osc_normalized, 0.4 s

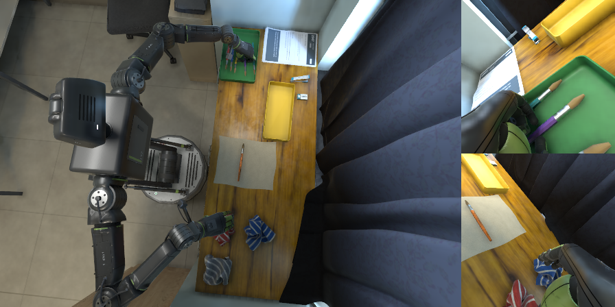R 410 -268 952, -1 0 -100, 94 34 -1, 96, tips 15 -12 123, 21 106 124, 4 106 125, -13 107 122, -28 104 102. L 490 577 750, 0 1 -100, -100 0 0, 9, tips 18 -30 107, 18 -64 108, 6 -43 75, -10 -40 66, -21 -39 60. Base. Camera 467 -190 1922, -2 20 -98, 100 8 0

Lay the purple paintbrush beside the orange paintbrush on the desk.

[0.000, 0.000, 0.000, 0.000, 0.000, 0.000, -1.00, 0.000, 0.000, 0.000, 0.000, 0.000, 0.000, 0.000, 0.000, 0.000, 0.000, 0.000, 0.000, 0.000, 0.000, 0.000, 0.005, -0.004, -0.002, 0.000, 0.000, 0.000, 0.98, 0.000, -0.031, -0.007, 0.009, 0.040, -0.002, 0.000, 0.000, 0.000, 0.000, 0.000, 0.000, 0.000, 0.000, 0.000, 0.000, 0.000, 0.000]
